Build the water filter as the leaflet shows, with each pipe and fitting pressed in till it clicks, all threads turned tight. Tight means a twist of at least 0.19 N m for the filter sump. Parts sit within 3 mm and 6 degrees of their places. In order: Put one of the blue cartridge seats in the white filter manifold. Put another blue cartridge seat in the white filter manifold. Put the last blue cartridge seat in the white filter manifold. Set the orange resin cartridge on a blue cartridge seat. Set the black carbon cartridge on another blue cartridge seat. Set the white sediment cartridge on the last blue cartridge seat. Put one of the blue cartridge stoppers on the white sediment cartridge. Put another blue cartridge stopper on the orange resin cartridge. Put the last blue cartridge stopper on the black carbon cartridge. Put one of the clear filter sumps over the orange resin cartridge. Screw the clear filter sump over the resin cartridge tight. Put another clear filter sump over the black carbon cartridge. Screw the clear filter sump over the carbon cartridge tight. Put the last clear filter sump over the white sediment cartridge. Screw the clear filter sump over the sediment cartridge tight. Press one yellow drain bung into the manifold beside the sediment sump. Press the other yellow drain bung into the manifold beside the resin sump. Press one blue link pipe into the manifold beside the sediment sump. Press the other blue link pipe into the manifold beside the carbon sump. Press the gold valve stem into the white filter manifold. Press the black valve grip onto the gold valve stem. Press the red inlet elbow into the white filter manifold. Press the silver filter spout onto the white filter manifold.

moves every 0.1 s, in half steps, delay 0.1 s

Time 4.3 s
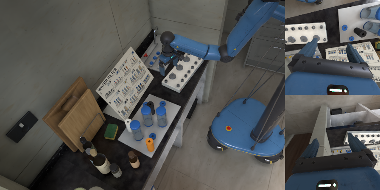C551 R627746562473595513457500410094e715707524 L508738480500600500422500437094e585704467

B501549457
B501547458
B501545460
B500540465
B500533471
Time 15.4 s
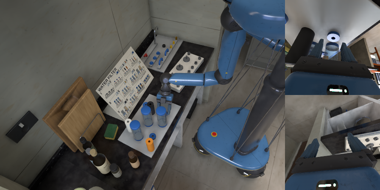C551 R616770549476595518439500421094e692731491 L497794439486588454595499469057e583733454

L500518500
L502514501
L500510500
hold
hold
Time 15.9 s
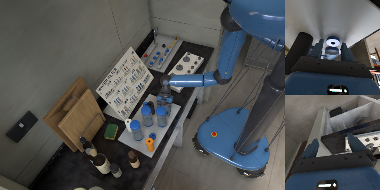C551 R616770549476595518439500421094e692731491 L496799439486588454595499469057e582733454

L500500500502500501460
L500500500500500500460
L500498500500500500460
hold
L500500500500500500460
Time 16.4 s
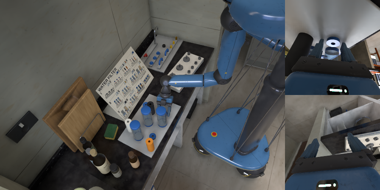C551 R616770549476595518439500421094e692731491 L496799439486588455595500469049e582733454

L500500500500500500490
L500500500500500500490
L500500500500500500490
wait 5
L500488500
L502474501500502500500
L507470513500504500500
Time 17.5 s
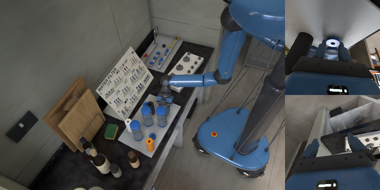C551 R616770549476595518439500421094e692731491 L496798439486588455595500469041e583733454

L514472531500506500500
L521476554499512502500
L530480572500516500500
L538480585501520498500
L540478595501522498500
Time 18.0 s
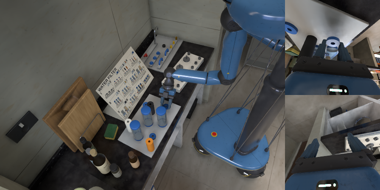C551 R616770549477595518439500421094e692731491 L501791450481588456592500461041e588732452

L541478597500522500500
L542478599500522500500
L544478600501522498500
L542480599501522498500
L542480599501524498500
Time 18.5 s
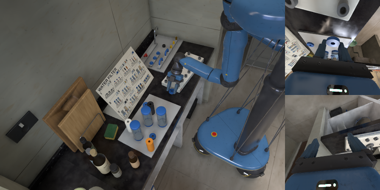C551 R616770549477595518439500421094e692731491 L512785474473587460583500444041e589732447

L544480600501524498500
L544480603501522498500
L543482602501522498500
L542484603501524498500
L542486603501524498500
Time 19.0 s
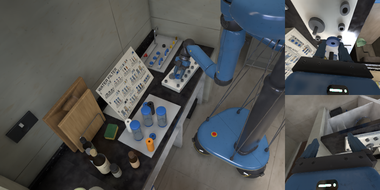C551 R616770549477595518439500421094e692731491 L525779504464587467567500426041e582733452

L542486603501522498500
L540488605501522498500
L541492607500524500500
L539494603500524500500
L536496597501522498500
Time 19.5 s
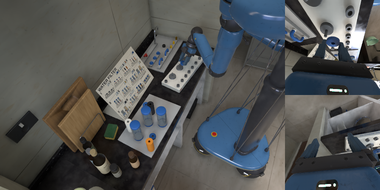C551 R616770549477595518439500421094e692731491 L535776530459588475551500414041e578732469

L531500587501518498500
L523508568501514498500
R500500500 L516514548503510500500
L509512525503506500500
L502508507
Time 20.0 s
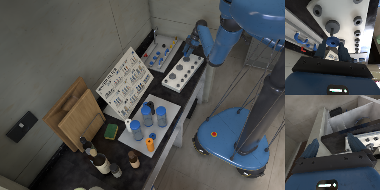C551 R616770550476595518439500421094e692731491 L544777553455588483535500406041e578728484

L500504500
hold
L500500500
hold
L500500500
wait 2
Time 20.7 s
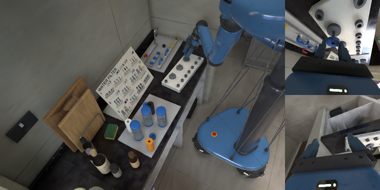C551 R616770549476595518439500421094e692731491 L545779554455588484534500406041e578728484

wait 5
L500506500
L499512502
L499516502
L500518500
L500520500
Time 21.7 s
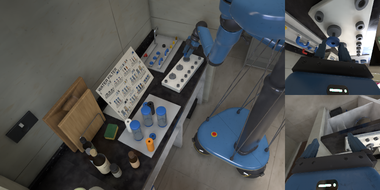C551 R616770549476595518439500421094e692731491 L544781555455588484534500406041e578728485

L500522500
L500522500
L500522500501500498500
L500518500
L500512500
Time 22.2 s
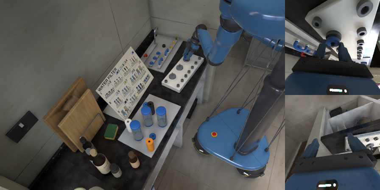C551 R616770549476595518439500421094e692731491 L544787555455588484534500406041e578727485

L500506500
hold
hold
L501504498498500499513
hold
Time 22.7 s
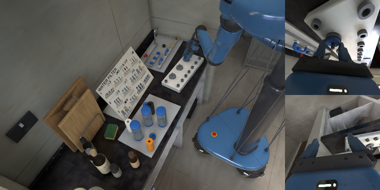C551 R616770549476595518439500421094e692731491 L544789555455588484534500406041e578727485

L501504498500500500500
hold
hold
hold
hold
hold
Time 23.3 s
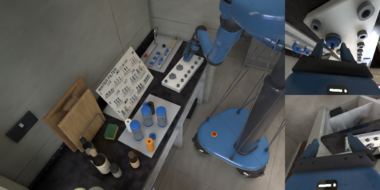C551 R616770550476595518439500421094e692731491 L545789555456588484534500406054e578727485

hold
L500488500
L498476499
L491470493501504498500
L479468484501506496500
L465468470502510494500
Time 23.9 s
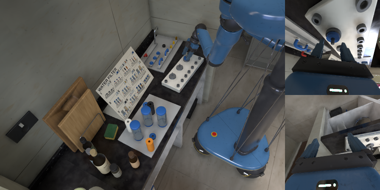C551 R616770550476595518439500421094e692731491 L543784554456589485532500405054e578728484

L453472456503512492503
L445476440502516491500
L441480429501518488500
L440486423501520488500
L440492423502520491500
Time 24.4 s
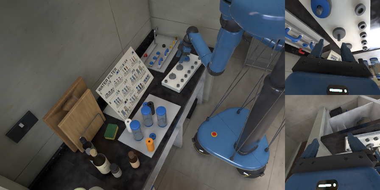C551 R616770549476595518439500421094e692731491 L529777539463593493518500402057e576731469

L440498423502520491500
L439504422500520490500
L438508424500520490500
L436510425500520490500
L438512424497520490500
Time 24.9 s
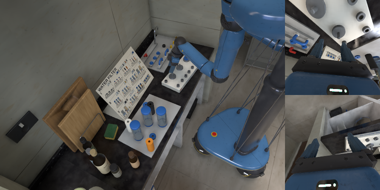C551 R616770549476595518439500421094e692731491 L514778520471596500501501400057e579733457

L438516424497520490500
L438518424497520490500
L438520424497520490500
L438522424497520490500
L436522425496518492500
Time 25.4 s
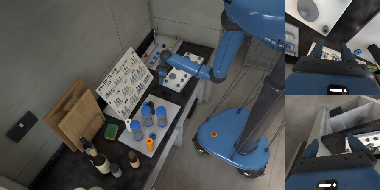C551 R616770549476595518439500421094e692731491 L495783496483598504480500402057e576733457

L438522424496518492500
L439520425496520489500
L439520425496520489500
L439522425495520491500
L446520430495518491500
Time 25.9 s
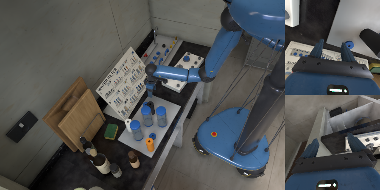C551 R616770549476595518439500421094e692731491 L478789475493600504462501408057e562731458

L452518438493516492500
L463520453495512494500
L475520468496508495500
L488514483
L496508495
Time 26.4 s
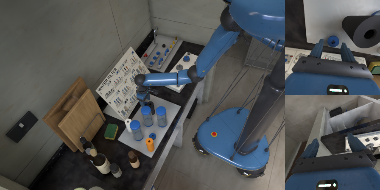C551 R616770549476595518439500421094e692731491 L467795462501600501451501413057e546726457

L500502500499500502500
hold
hold
hold
L500508503
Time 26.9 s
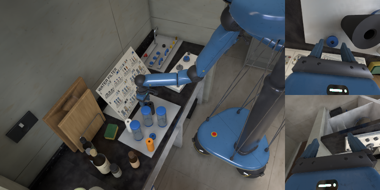C551 R616770549476595518439500421094e692731491 L467795462500600500451500413057e546726457

L500518503
L500520500
L500516500
L500512500
L500510500
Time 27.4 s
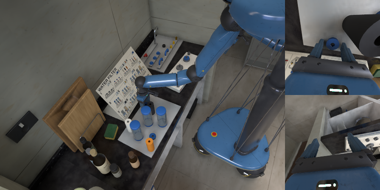C551 R616770549476595518439500421094e692731491 L467800462500600500451500413057e545726457

hold
hold
L500498500500500500460
L500500500500500500460
L500500500500500500460
hold
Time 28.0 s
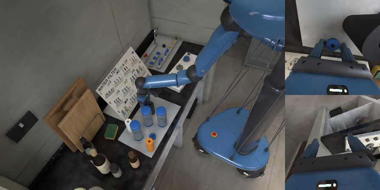C551 R616770549476595518439500421094e692731491 L467801462500600500451500413057e545725457

L500498500500500500460
L500500500500500500460
L500500500
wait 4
L500486500
L502472501
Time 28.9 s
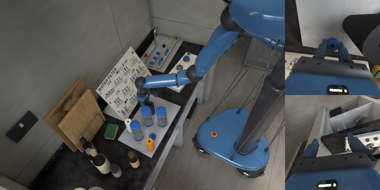C551 R616770549476595518439500421094e692731491 L467801462500600500451500413040e545725457

L511468511
L522470524500502500500
L537472541
L548474555500502500500
L558472568501504498500
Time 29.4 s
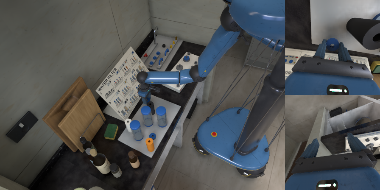C551 R616770549477595518439500421094e692731491 L471793467500600500450500413040e551728458

L565470576501504498500
L568470578501504498500
L570470580501504498500
L570472580501504498500
L569472581501504498500
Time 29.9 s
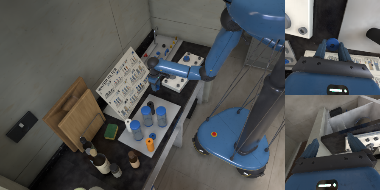C551 R616770550477595518439500421094e692731491 L489785488500600500447500415040e564731460

L569474581501504498500
L569478581500504500500
L570482582500504500500
L571486581501504498500
L573492582501504498500
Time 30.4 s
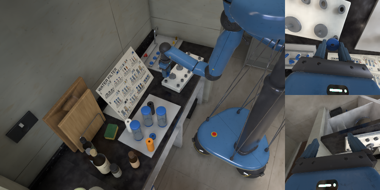C551 R616770549477595518439500421094e692731491 L508778510499600499444499417040e571732462

L570498582501504498500
L565502576501504498500
L558504568501504498500
L545510553
L532516537
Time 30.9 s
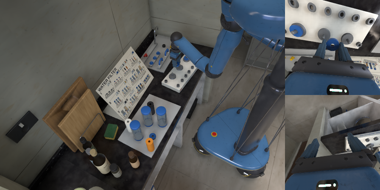C551 R616770550477595518439500421094e692731491 L525777529499600499441499419040e573732466

L518514519
L505508506
hold
L498502499
hold
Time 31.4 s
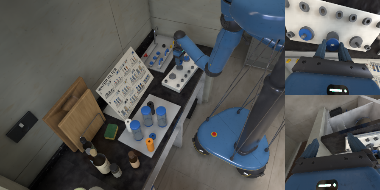C551 R616770549476595518439500421094e692731491 L531780535500600500441500419040e573731468

hold
L500500500
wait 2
L500504500
L501510498
L503516500
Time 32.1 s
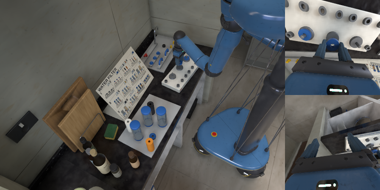C551 R616770549476595518439500421094e692731491 L531781535500600500441500419040e573731468

L502518501
L500520500
L500524500
L500524500
L500522500
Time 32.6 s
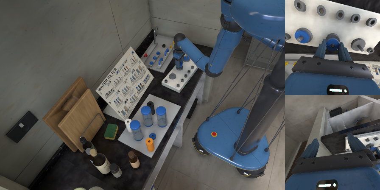C551 R616770549476595518439500421094e692731491 L531786535500600500441500419040e573732467

L500518500
L500512500
hold
L501502498
hold
